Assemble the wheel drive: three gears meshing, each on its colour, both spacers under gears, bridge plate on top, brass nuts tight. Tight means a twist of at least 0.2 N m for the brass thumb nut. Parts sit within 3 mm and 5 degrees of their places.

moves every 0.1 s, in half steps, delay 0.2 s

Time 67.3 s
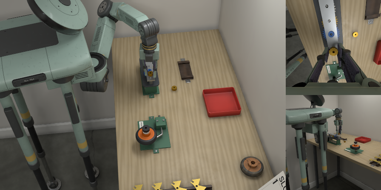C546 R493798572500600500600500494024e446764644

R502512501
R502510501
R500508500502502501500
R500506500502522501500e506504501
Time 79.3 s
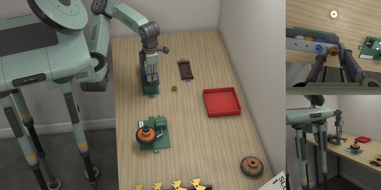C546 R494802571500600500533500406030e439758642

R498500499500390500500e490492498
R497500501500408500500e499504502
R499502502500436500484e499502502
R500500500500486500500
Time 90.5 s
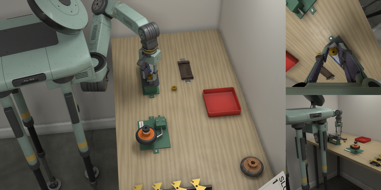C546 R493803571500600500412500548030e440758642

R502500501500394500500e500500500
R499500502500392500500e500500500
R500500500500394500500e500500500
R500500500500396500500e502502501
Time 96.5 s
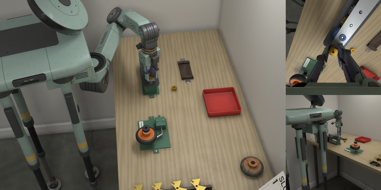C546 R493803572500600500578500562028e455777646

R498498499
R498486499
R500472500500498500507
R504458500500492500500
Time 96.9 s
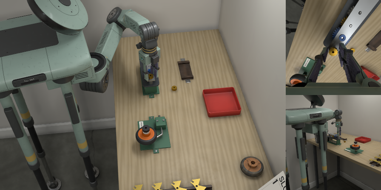C546 R493802572500600500579500562033e455777646

R508452502500480500500e493456488
R518468504502456501500e477446489
R526490506502434501500e468446489
R532506506500420500500e463450489
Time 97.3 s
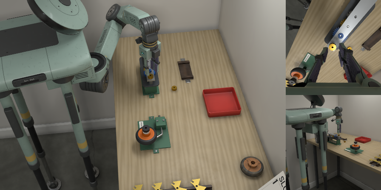C546 R494794572500600500572500570033e455771644

R534510507499416497500e464452487
R536512508501412498500e468450483
R534512507500414500500e486468487
R536512508500412500500e509494495
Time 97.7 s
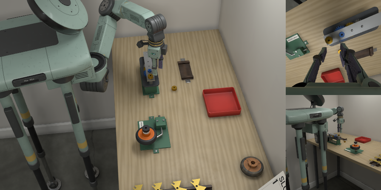C546 R501795573500600500522500598040e448760641

R534514507501414498500e518506500
R534514507501412498500e520510500
R534512507501412498500e516504499
R534516507501412498500e520508500
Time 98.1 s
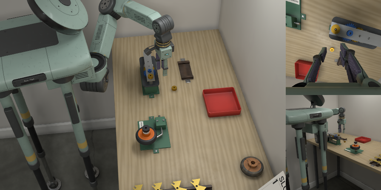C546 R508797575499600500466500594040e449757639

R533522509500414500500e521512501
R534536507498414499500e519516502
R534552507501416498500e523530507
R528572507501432498500e520534509
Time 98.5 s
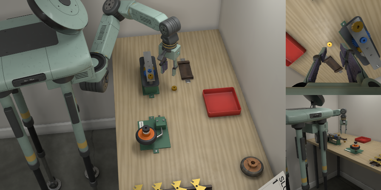C546 R516802577499600500412499548040e453758639

R520588505501450498500e511528510
R510580502500470500500
R503556499500488500500
R500534500
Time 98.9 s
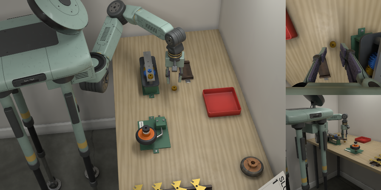C546 R521818578499600500400499504040e457764641

R499516502
R500504500
hold
R500500500
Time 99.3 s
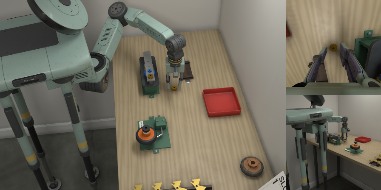C546 R521824578500600500400500502040e458767642

hold
R500502500
R500506500
R501512498
R501520498498500499500
R500524500
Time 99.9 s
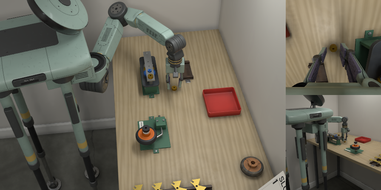C546 R521825578500600500400500502040e458767642

R499518502
R500510500
hold
R500502500
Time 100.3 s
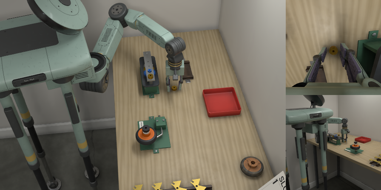C546 R521829578500600500400500502040e458770642

R500500500500500500474
hold
hold
hold
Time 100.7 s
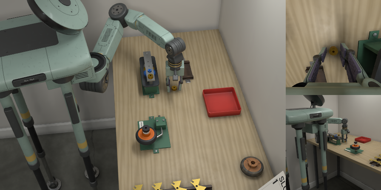C546 R521830578500600500400500502038e458770643

hold
hold
hold
hold
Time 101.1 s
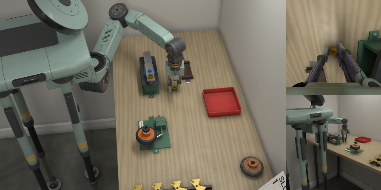C546 R522830578500600500400500502024e458770643

R500488500
R500470500500498500500
R496442503500490500500
R492420507500478500500
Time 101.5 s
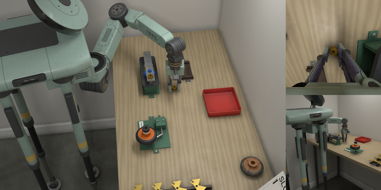C546 R522828578500600500400500502024e458769642

R486410516500456500500e479476497
R481416522502436501500e470474497
R476438526500422500500e461474499
R474456527500416500500e462484502
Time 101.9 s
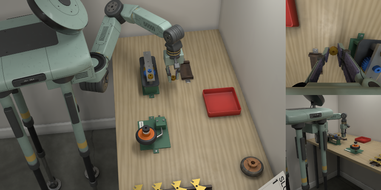C546 R519811580501600499402500479024e455764641

R475474530499414502500e457484502
R477484531499414502500e462496506
R475484530500416500500e459492503
R475484530500414500500e459496503
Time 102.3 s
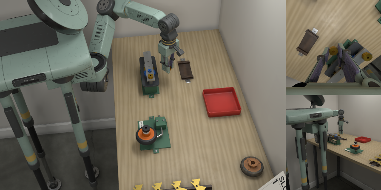C546 R514803586500600500432500426024e446759641

R473484529499412502500e458494500
R475486530499414502500e457488497
R475486530502416501500e461494499
R473484529502414501500e467506504
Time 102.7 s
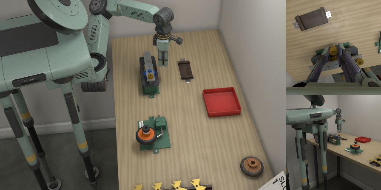C546 R509800592500600499482499402024e437759642

R476484528500416500500e468506502
R475484530499414502500e469508505
R476484528500414500500e470508503
R476486528500414500500e469506501
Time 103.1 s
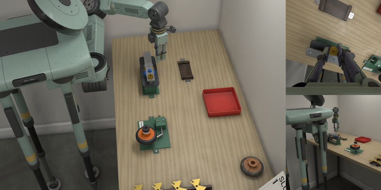C546 R503796599500600500550500413024e428759643

R476486528500416500500e468502498
R475484530499414502500e470504499
R475484530499416502500e472506498
R475484530502414501500e472506498
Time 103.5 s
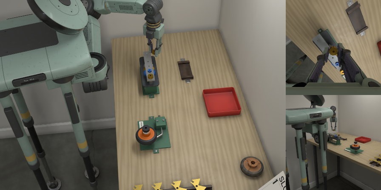C546 R498793605501600500591499459024e421760643

R476484528502414501500e470504497
R476488528500416500500e468500494
R477504525500424500500e462496491
R481522522499438502500e465502494
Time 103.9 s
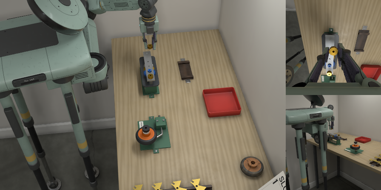C546 R493790611500600500598500521024e415761643

R487536514499458502500e469502494
R495542506500478500500e476504495
R499532502
R500516500
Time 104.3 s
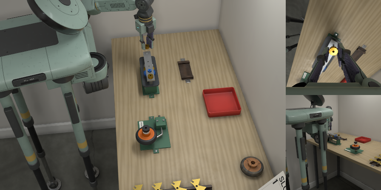C546 R489795615500600500582501557024e408761641

R500504500
hold
R500500500
hold
hold
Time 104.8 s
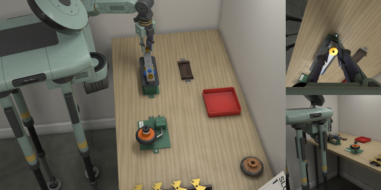C546 R489798615500600500581500558024e406762641

R500506500
R500510500
R502512501
R502510501
R500510500
R498510499500502500500
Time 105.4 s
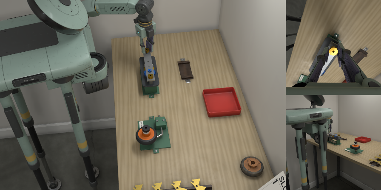C546 R489800615500600500581500558024e406763641

R500508500500522500500
R500504500500546500500
R500504500500574500500e508522511
R500504500500596500500e503508504
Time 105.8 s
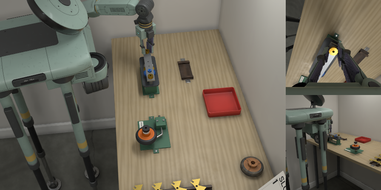C546 R489801615500600500585500553024e406764642

R500504500500606500500e501504503
R500504500500606500500e501504503
R500504500500608500500e498500499
R500504500500610500500e496498498
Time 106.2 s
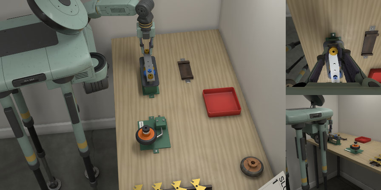C546 R489801615500600500600500494024e408767643

R500504500500608500500e503508504
R500504500500608500500e503508504
R500504500500608500500e500502500
R500504500500608500500e500502500
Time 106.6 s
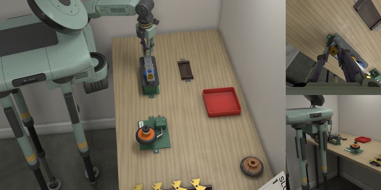C546 R489802615500600500567500426024e408767644

R500504500500608500500e501506503
R500504500500606500500e498498499
R500504500500608500500e497494496
R500504500500606500500e500502500
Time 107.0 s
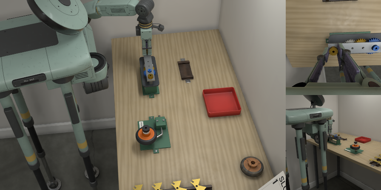C546 R489802615500600500496500400024e408768644

R500504500500606500500e502504501
R500504500500606500500e498498499
R500504500500608500500e497494496
R500504500500608500500e503508504
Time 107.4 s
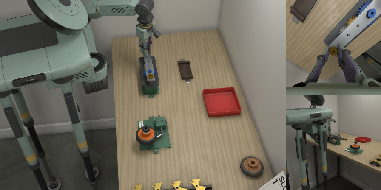C546 R489802615500600500427500431024e408767644

R500504500500606500500e505510504
R500504500500606500500e502502501
R500504500500606500500e502502501
R500502500500606500500e499504502
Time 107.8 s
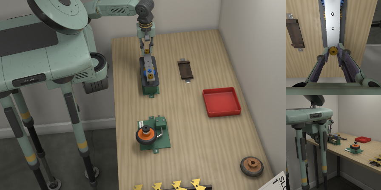C546 R489802615500600500400500493024e408768644

R500502500500606500500e496498498
R500502500500608500500e495496497
R500502500500608500500e505508504
R500502500500604500500e509516509
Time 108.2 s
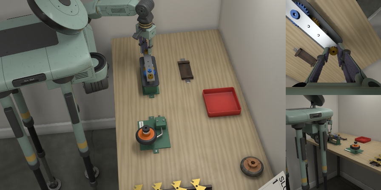C546 R489802615500600500429500571024e408768644

R500502500500588500500e504512506
R500502500500564500500
R500502500500536500500
Re499504502
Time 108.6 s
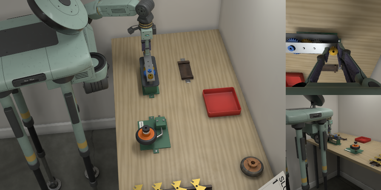C546 R489802615500600500494500600024e409769645

hold
hold
R500502500500476500510
R500502500500448500506
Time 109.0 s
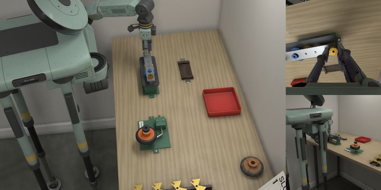C546 R489802615500600500510500600024e410771645

R500502500500420500500e474452475
R500500500500400500500e478458476
R500500500500390500500e485474484
R502500501501388498500e494492495
